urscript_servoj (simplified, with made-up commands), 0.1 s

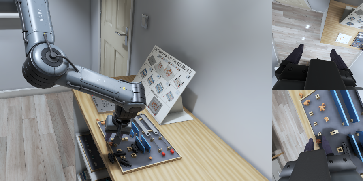R joints -8 51 -13 83 -73 -12 5, 279 -383 43, -8 42 -90, 96 -22 -18, 31. L joints 153 49 -142 106 -83 35 131, 440 374 555, 0 0 -100, 0 -100 0, 94. Torso joints 725. Base. Camera -6 -1152 665, 39 81 -44, 91 -40 8
right: servoj([-0.1314, 0.8914, -0.2227, 1.4483, -1.2770, -0.2098, 0.0889])
right: rq_move(172)
left: servoj([2.6748, 0.8571, -2.4779, 1.8519, -1.4435, 0.6169, 2.2887])
left: rq_move(0)
set_torso([0.725])
set_base([0.000, 0.000, 0.0000])

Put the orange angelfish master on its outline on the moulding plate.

right: servoj([-0.1313, 0.8765, -0.2353, 1.4346, -1.2520, -0.2220, 0.0705])
right: rq_move(179)
